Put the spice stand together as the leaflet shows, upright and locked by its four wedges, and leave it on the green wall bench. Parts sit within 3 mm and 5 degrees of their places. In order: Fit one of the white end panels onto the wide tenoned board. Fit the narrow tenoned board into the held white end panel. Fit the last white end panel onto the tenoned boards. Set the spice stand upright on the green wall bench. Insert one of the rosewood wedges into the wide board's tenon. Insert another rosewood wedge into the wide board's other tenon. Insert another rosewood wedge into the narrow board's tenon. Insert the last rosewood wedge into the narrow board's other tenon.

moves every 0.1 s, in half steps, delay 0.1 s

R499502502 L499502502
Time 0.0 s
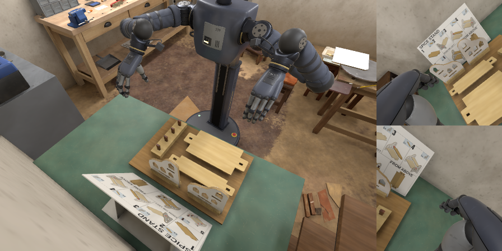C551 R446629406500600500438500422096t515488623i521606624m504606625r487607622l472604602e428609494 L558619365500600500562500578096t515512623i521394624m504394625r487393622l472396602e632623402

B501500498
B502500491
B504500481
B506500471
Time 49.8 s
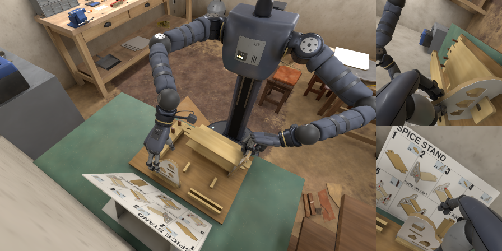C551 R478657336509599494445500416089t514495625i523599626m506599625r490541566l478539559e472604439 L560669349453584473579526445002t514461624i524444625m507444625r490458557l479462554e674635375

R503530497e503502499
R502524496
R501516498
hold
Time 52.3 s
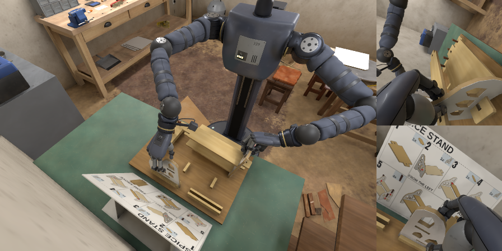C551 R479665336509599494446499416042t515516624i523573625m506572625r490541566l478539559e472607438 L560669349453584473579526445002t514461624i524444625m507444625r490458557l479462554e674635375

Rt500505500i500496500m500495500
Rt500505500i500496500m500495500
Rt500505500i500496500m500495500
Rt500505500i500496500m500495500
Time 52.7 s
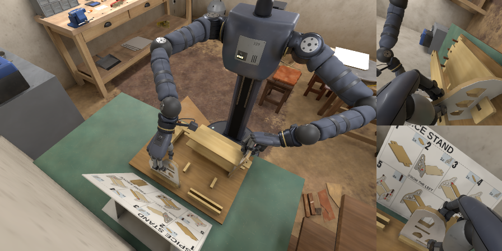C551 R479665336509599494446499416031t515521624i523568625m506565625r490541566l478539559e472607438 L560669349453584473579526445002t514461624i524444625m507444625r490458557l479462554e674635375

Rt500505500i500496500m500495500
Rt500505500i500496500m500495500
Rt500505500i500496500m500495500
Rt500505500i500496500m500495500
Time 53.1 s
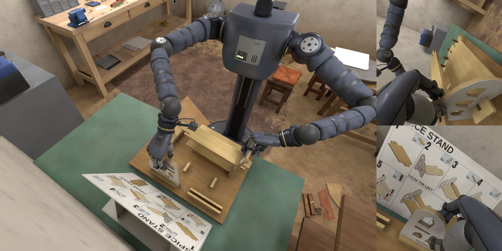C551 R479665336509599494446499416019t515527624i523563625m506559625r490541566l478539559e472607438 L560669349453584473579526445002t514461624i524444625m507444625r490458557l479462554e674635375

Rt500505500i500495500m500495500
Rt500505500i500495500m500495500
Rt500505500i500495500m500498500
Rt499500500i500495500m500500499
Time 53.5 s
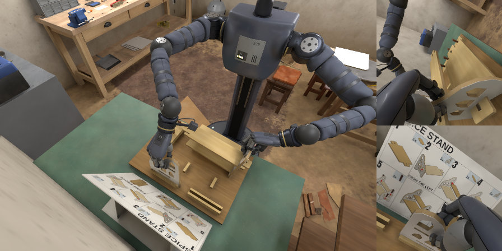C551 R479665336509599494446499416009t515532625i523558625m507554626r490541566l478539559e472607438 L560669349453584473579526445002t514461624i524444625m507444625r490458557l479462554e674635375

Ri500495500
Rt500510498i500497499m499494498
Rt503527490i498491495m499487494r500500498l501501498
Rt505539481i496485492m498482490r500500497
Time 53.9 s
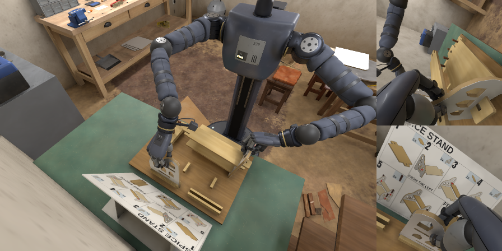C551 R479664336509599494446499416006t515532625i524553626m506554625r490541566l478539559e472607438 L560669349453584473579526445002t514461624i524444625m507444625r490458557l479462554e674635375

Rt506541477i496482490m497479487r500500497l501501497
Ri496481491r500500497
Rt506540478m497478487r500500497l500500498
Ri497481491r500500497l500500498
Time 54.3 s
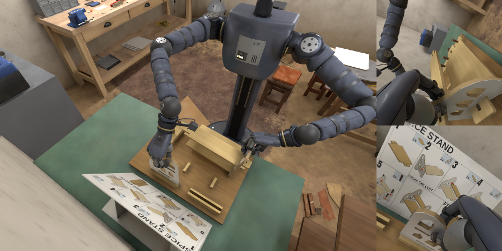C551 R479665336508599494446499416003t515536624i522553625m507553626r490541563l479540556e472607438 L560669349453584473579526445002t514461624i524444625m507444625r490458557l479462554e674635375

Ri494482491r500500497l500500498
hold
Rr500501498l502498500
hold
hold
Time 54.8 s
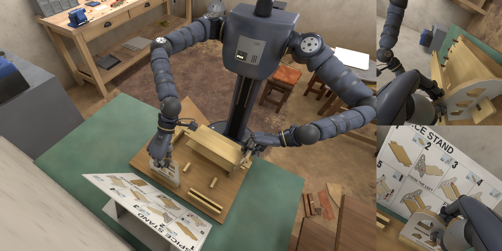C551 R479665336508599494446499416003t515536624i524553625m506553626r490541559l480538554e472607438 L560669349453584473579526445002t514461624i524444625m507444625r490458557l479462554e674635375

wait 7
R498488499
R498470499
R499456497
R501448498
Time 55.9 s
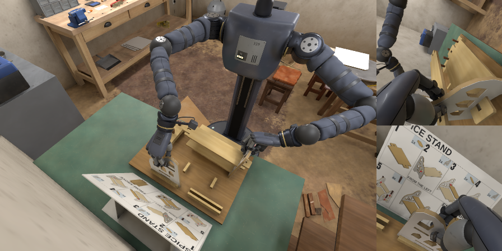C551 R478661336509599494446499416003t515536624i524553625m506553626r490541559l480538554e472606439 L560669349453584473579526445002t514461624i524444625m507444625r490458557l479462554e674635375

R500436500500502500500
R498430504500506500500
R496446509500518500500e503460503
R495474517501528503500e503468503
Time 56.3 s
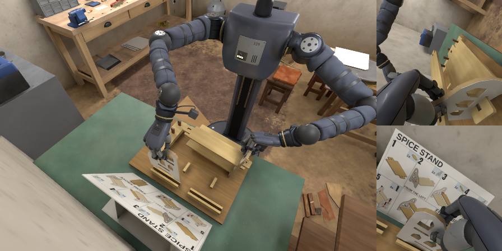C551 R478648336508599493444499417003t515536624i524553625m506553626r490541559l480538554e472600439 L560669349453584473579526445002t514461624i524444625m507444625r490458557l479462554e674635375

R496492520501534503500e504478502
R495500522499536502500e504480500
R495502522501538503500
R495502522501538503500
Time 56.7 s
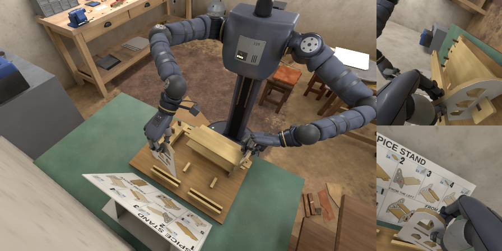C551 R477644340505599491426498433003t515536624i524553625m506553626r490541559l480538554e472594440 L560669349453584473579526445002t514461624i524444625m507444625r490458557l479462554e674635375

R496502520501536503500
R494502519499536502500
R495502522499536502500
R495504522501536503500
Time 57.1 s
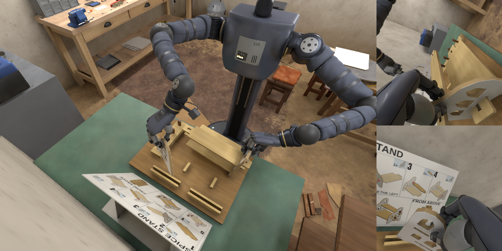C551 R476644345501599490410497456003t515536624i524553625m506553626r490541559l480538554e474593439 L560669349453584473579526445002t514461624i524444625m507444625r490458557l479462554e674635375

R496504520501536503500
R496504520501536503500e516490487
R495504522501536503500
R495502522501536503500
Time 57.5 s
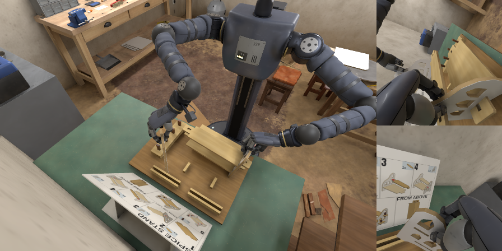C551 R475644350496599490402495482003t515536624i524553625m506553626r490541559l480538554e477592436 L560669349453584473579526445002t514461624i524444625m507444625r490458557l479462554e674635375

R493502521502536501500
R496502520500536500500
R500504526499538502500
R505506535501538503500
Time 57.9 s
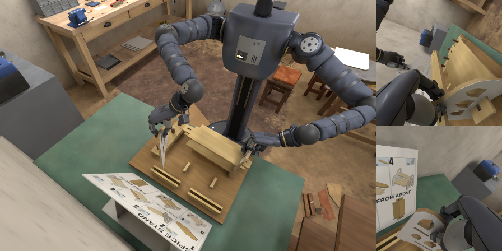C551 R474644355493599492401494509003t515536624i524553625m506553626r490541559l480538554e480592434 L560669349453584473579526445002t514461624i524444625m507444625r490458557l479462554e674635375

R517506553501536503500e498490506
R532508570501534503500e494468515
R539510583499532502500e494450519
R545514590500532500500e497444523
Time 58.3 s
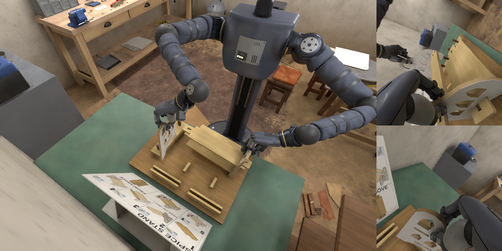C551 R478645366489599494407492536003t515536624i524553625m506553626r490541559l480538554e480590435 L560669349453584473579526445002t514461624i524444626m507444625r490458557l479462554e674635375

R545520588502528501500e502446520
R543526579502524501500e512448514
R534540558503516499500e508474506
R527550539e501502498
